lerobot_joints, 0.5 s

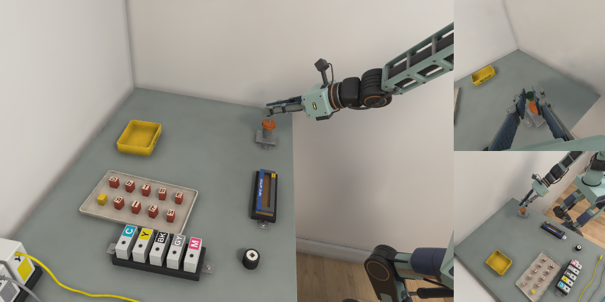R joints -51 27 -49 129 156 28 39, 623 78 913, 83 9 -55, 10 -99 0, 19. Torso joints 244. Base. Camera 254 765 1364, 46 -63 -63, -75 -65 10
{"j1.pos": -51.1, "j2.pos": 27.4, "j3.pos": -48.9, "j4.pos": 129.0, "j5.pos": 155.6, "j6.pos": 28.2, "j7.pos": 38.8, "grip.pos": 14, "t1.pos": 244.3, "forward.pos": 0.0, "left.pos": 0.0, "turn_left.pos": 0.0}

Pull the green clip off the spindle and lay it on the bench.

{"j1.pos": -62.9, "j2.pos": 49.7, "j3.pos": -56.5, "j4.pos": 113.2, "j5.pos": 157.9, "j6.pos": 20.1, "j7.pos": 64.0, "grip.pos": 0, "t1.pos": 245.6, "forward.pos": 0.1, "left.pos": 0.1, "turn_left.pos": 0.0}
